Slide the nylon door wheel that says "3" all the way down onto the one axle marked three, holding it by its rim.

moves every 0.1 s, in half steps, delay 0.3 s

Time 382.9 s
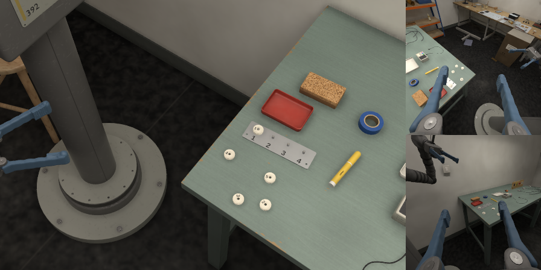C560 R422721380590507542543492410124e323768406 L490682446505554416400505497124e514711546

hold
R511506499499502502500
R526514498498502506500
R548526495499506510500
R568536492497508516500
R586544490497510520500
R601548488497512522500e551506452
R611550485496514524500e564506448
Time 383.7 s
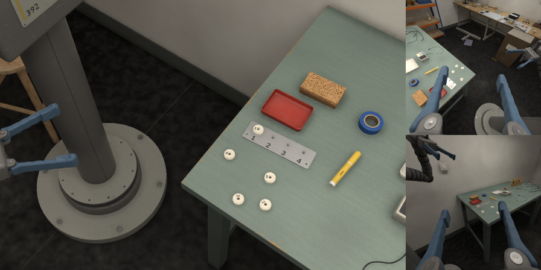C560 R428724380591511541541493409124e324768404 L490682446505554416400505497124e514711546

R615548487495514526500e574504445
R615548485495514526500e580500441
R615548485495514526460e585496443
R617548486495514526460e590494447
R617548486493516525460e597490451
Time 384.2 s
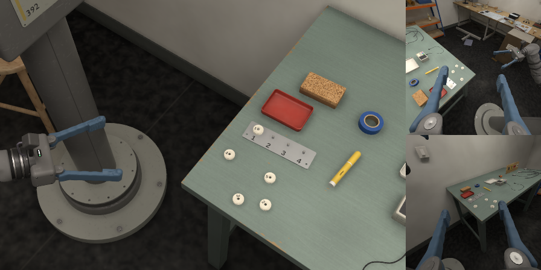C560 R451735377590527533535497406124e336769394 L490682446505554416400505497124e514711546

R615548485493516525500e599488458
R615550487493514525460e594478450
R615552487495514526460e584462434
R613556486495514526471e576448421
R608560487495514526500e576440422
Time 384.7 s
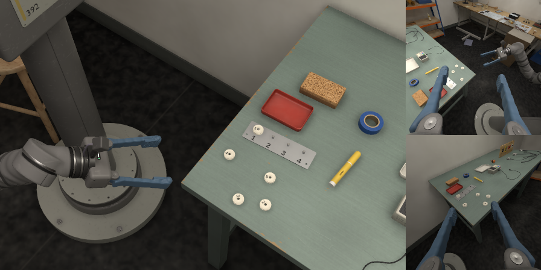C560 R476746374586545523526499403077e356768382 L490682446505554416400505497124e514711546

R604566487495514526500e579436430
R601572488496514524500e581436443
R595580488494514523500e581438454
R579580491496510518500e568448469
R561574496e546466482
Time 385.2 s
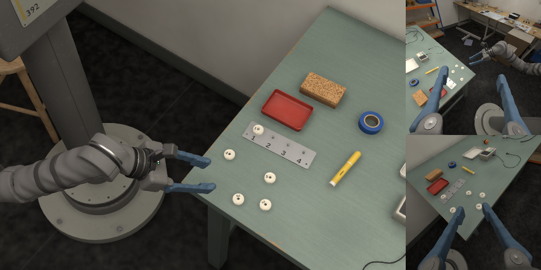C560 R501759372577562513516501401046e374757367 L490682446505554416400505497124e514711546

R541560497e526488498
R526546498500502500500
R515530501
R506518502
R502508501
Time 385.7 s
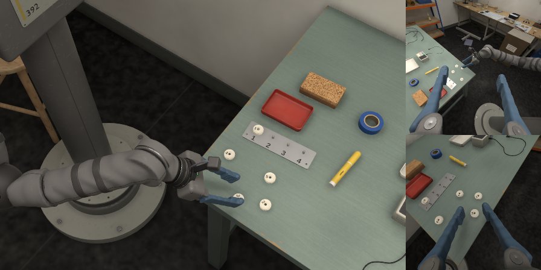C560 R516774370571570508511500401046e388747361 L490682446505554416400505497124e514711546

hold
hold
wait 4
R508512503
R513526505
R513536505
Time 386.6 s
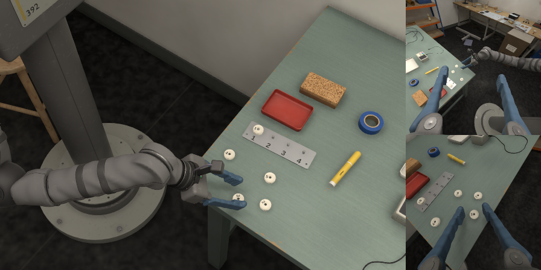C560 R517778370571570507510500401046e388748362 L490682446505554416400505497124e514711546

R509536503
R504528501
R502522501500500500460
R498512499500500500460
R500508500500500500460
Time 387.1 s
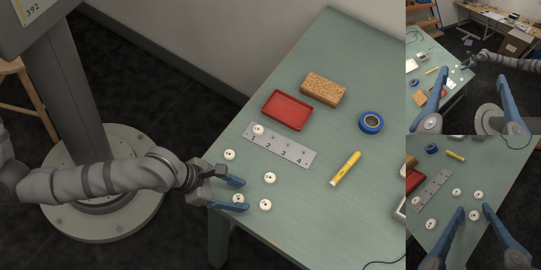C560 R519783371571570508511500401046e390750364 L490682446505554416400505497124e514711546

hold
R499504497500500500460
hold
hold
hold
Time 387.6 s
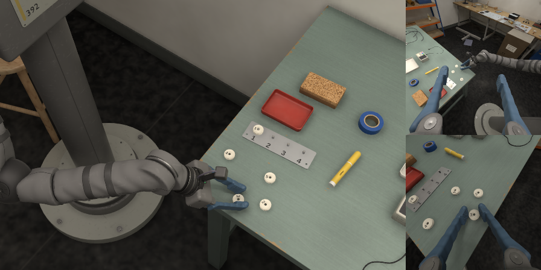C560 R519785371572569508511500401027e390750365 L490682446505554416400505497124e514711546

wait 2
R501490503
R502476505
R512456515
R522448529500498500500e530474487
R539452554499494502500e547466493
R555464574499490502500e562460498
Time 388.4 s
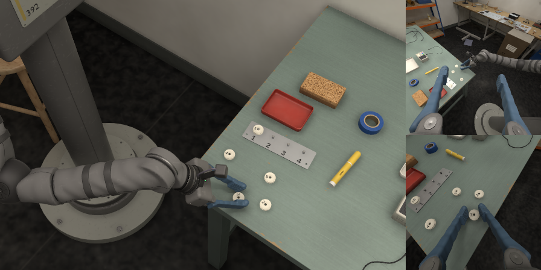C560 R519783371572569508511500401027e390750365 L490682446505554416400505497124e514711546

R566480591500488500500e574462513
R570494596500488500500e577470529
R571506601500488500500e577470535
R570514598500488500500e575476545
R562518585501490498500
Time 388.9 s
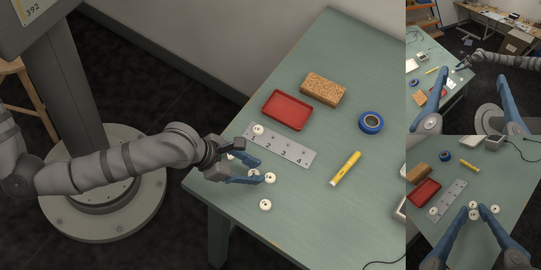C560 R530775385571570512516500401027e401743364 L490682446505554416400505497124e514711546

R549520568501492498500
R534518548
R524514534e524492521
R514510520e516488508
R509506511e511486499
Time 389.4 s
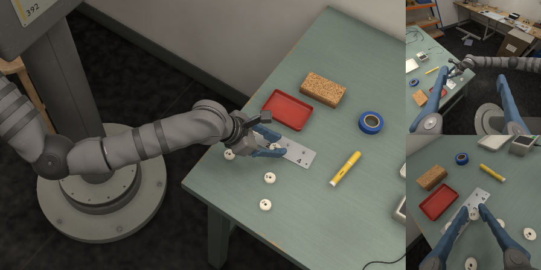C560 R544778404570570517524500403027e416739374 L490682446505554416400505497124e514711546

hold
hold
hold
hold
hold
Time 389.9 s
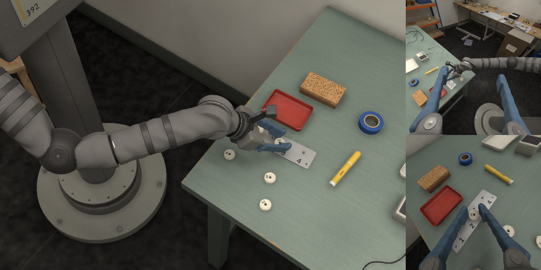C560 R546780408570569517524500403027e420737376 L490682446505554416400505497124e514711546

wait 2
R512500502
R524502504
R531504509
R529506508
R521506505
R512506502
R506504500
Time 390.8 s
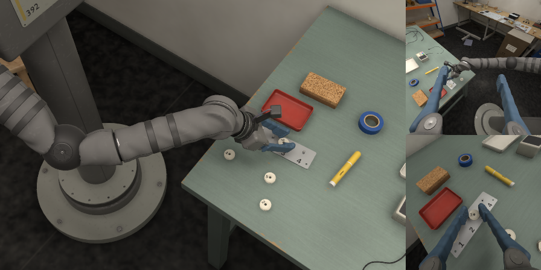C560 R550780409570570518524500403027e423735379 L490682446505554416400505497124e514711546

R502502501
hold
hold
R500502500
R500504500
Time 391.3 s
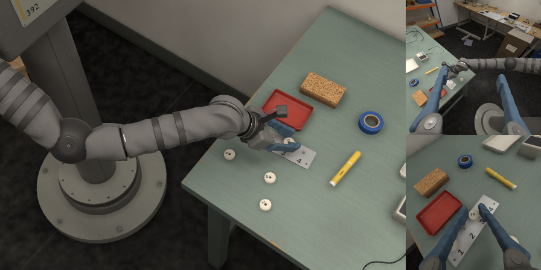C560 R553782409570569517524500403027e425734382 L490682446505554416400505497124e514711546

R500508500
R500510500
R500512500
R500512500
R500510500
R500508500
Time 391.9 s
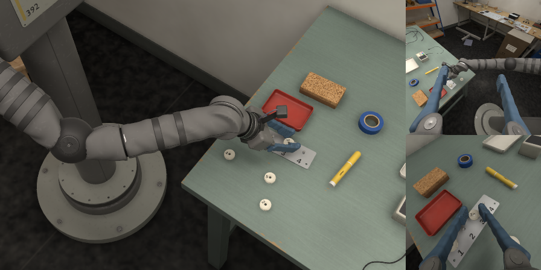C560 R553783409570570517524500403027e425735382 L490682446505554416400505497124e514711546

hold
hold
hold
hold
hold
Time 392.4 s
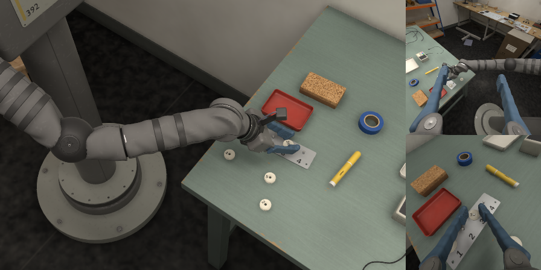C560 R553785409570569517524500403027e425735383 L490682446505554416400505497124e514711546

R500500500500500500510
R500498500500500500507
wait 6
R500492500
R497480501
R494462500
R488448498500498500540
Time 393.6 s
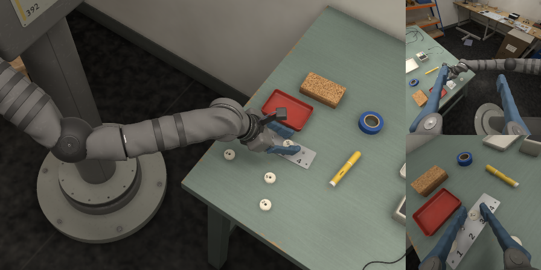C560 R553784409570569517524500403034e425735383 L490682446505554416400505497124e514711546

R479434495500498500540
R469426491500500500540
R463428491500500500540
R463438489499500502540
R469454491501498503540
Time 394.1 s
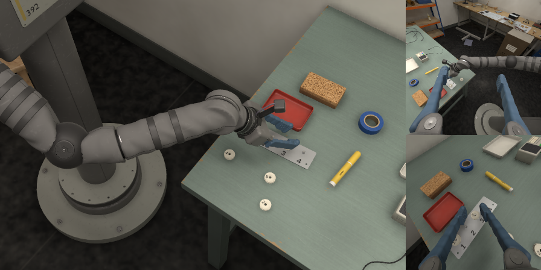C560 R551776409570569518525500403034e424733378 L490682446505554416400505498124e514711546

R479466495501500503540
R488482498502500501540
R496492499500500500527
hold
R500500500
